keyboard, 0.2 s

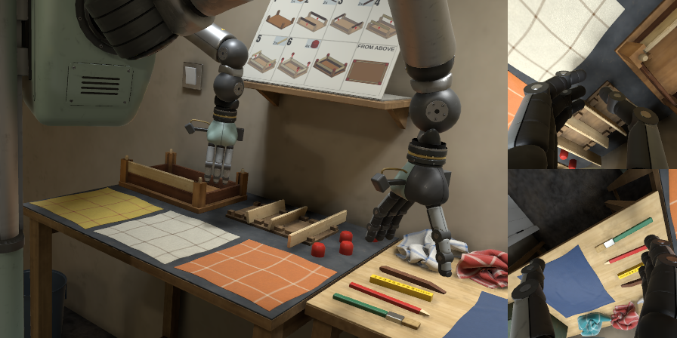R 290 312 825, 0 100 0, -47 0 88, 126, tips 0 -75 145, 23 74 147, 0 74 147, -23 74 147. L -65 351 1336, -5 100 3, -3 -3 100, 17, tips 0 19 145, 23 -17 146, 0 -17 146, -23 -17 147. Base. Camera 480, 2 24 97, 100 -9 0

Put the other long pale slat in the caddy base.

L> d23 f1 s17 q7 l2 x1
